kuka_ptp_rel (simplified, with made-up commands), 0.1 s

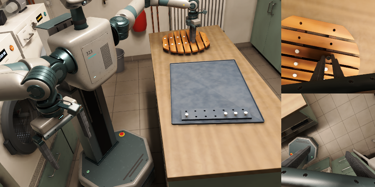R joints -5 113 17 124 -65 87 -143, 402 -450 243, 0 0 -100, 0 -100 0, 128. L joints 75 109 -85 93 -85 80 35, 277 778 54, 0 -1 -100, 78 -62 0, 22. Torso joints 670. Base. Camera 901 -672 791, -51 62 -60, 82 56 -12

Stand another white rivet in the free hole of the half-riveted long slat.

L: PTP_REL {A1 -0.01, A2 0.01, A3 1.15, A4 -0.16, A5 0.08, A6 1.14, A7 -0.08}
L: GRIP(28.5)
